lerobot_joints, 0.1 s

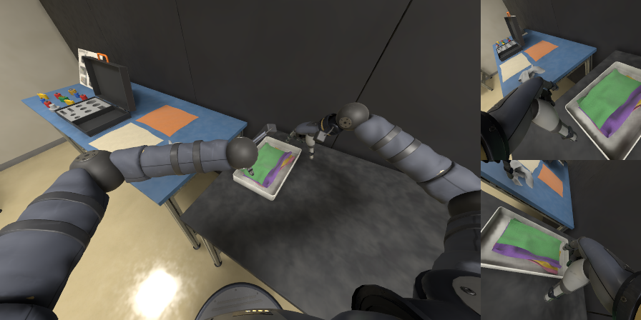R joints 52 63 -45 105 70 -65 3, 566 -308 162, 8 -5 -100, 87 50 4, 71, tips 15 -12 123, 16 105 124, 7 43 74, -10 40 66, -21 39 59. L joints 80 9 -86 105 38 -100 125, 522 -70 161, 19 -29 -94, -87 -48 -3, 72, tips 15 12 123, 15 -106 124, 7 -44 74, -10 -40 66, -21 -39 59. Torso joints 690. Base. Head -8 46. Camera 130 -12 582, 69 -10 -72, -14 -99 0
{"right_j1.pos": 52.4, "right_j2.pos": 63.4, "right_j3.pos": -45.1, "right_j4.pos": 105.1, "right_j5.pos": 70.3, "right_j6.pos": -64.5, "right_j7.pos": 3.0, "right_grip.pos": 74, "right_thumb_x.pos": 15.3, "right_thumb_y.pos": -12.0, "right_thumb_z.pos": 123.1, "right_index_x.pos": 15.5, "right_index_y.pos": 105.2, "right_index_z.pos": 123.7, "right_middle_x.pos": 6.5, "right_middle_y.pos": 43.2, "right_middle_z.pos": 74.1, "right_ring_x.pos": -10.1, "right_ring_y.pos": 40.3, "right_ring_z.pos": 66.3, "right_little_x.pos": -21.3, "right_little_y.pos": 39.2, "right_little_z.pos": 59.4, "left_j1.pos": 80.0, "left_j2.pos": 9.3, "left_j3.pos": -86.3, "left_j4.pos": 105.1, "left_j5.pos": 37.9, "left_j6.pos": -100.3, "left_j7.pos": 124.7, "left_grip.pos": 75, "left_thumb_x.pos": 15.0, "left_thumb_y.pos": 11.9, "left_thumb_z.pos": 123.1, "left_index_x.pos": 14.9, "left_index_y.pos": -105.6, "left_index_z.pos": 123.7, "left_middle_x.pos": 6.6, "left_middle_y.pos": -44.0, "left_middle_z.pos": 74.1, "left_ring_x.pos": -9.8, "left_ring_y.pos": -40.3, "left_ring_z.pos": 66.0, "left_little_x.pos": -21.4, "left_little_y.pos": -38.9, "left_little_z.pos": 59.3, "t1.pos": 689.6, "forward.pos": 0.0, "left.pos": 0.0, "turn_left.pos": 0.0, "pan.pos": -8.1, "tilt.pos": 45.9}

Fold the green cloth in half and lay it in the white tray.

{"right_j1.pos": 49.3, "right_j2.pos": 70.2, "right_j3.pos": -43.2, "right_j4.pos": 113.1, "right_j5.pos": 71.1, "right_j6.pos": -64.5, "right_j7.pos": 10.5, "right_grip.pos": 74, "right_thumb_x.pos": 15.4, "right_thumb_y.pos": -12.2, "right_thumb_z.pos": 123.3, "right_index_x.pos": 15.6, "right_index_y.pos": 105.3, "right_index_z.pos": 123.7, "right_middle_x.pos": 6.5, "right_middle_y.pos": 43.2, "right_middle_z.pos": 74.2, "right_ring_x.pos": -10.2, "right_ring_y.pos": 40.0, "right_ring_z.pos": 66.0, "right_little_x.pos": -20.7, "right_little_y.pos": 39.4, "right_little_z.pos": 59.4, "left_j1.pos": 80.4, "left_j2.pos": 14.3, "left_j3.pos": -85.3, "left_j4.pos": 110.9, "left_j5.pos": 39.2, "left_j6.pos": -99.5, "left_j7.pos": 121.7, "left_grip.pos": 75, "left_thumb_x.pos": 15.0, "left_thumb_y.pos": 12.1, "left_thumb_z.pos": 123.0, "left_index_x.pos": 14.9, "left_index_y.pos": -105.9, "left_index_z.pos": 123.8, "left_middle_x.pos": 6.6, "left_middle_y.pos": -43.7, "left_middle_z.pos": 73.5, "left_ring_x.pos": -9.8, "left_ring_y.pos": -40.3, "left_ring_z.pos": 66.1, "left_little_x.pos": -21.2, "left_little_y.pos": -38.9, "left_little_z.pos": 59.4, "t1.pos": 689.6, "forward.pos": 0.0, "left.pos": 0.0, "turn_left.pos": 0.0, "pan.pos": -8.0, "tilt.pos": 45.9}
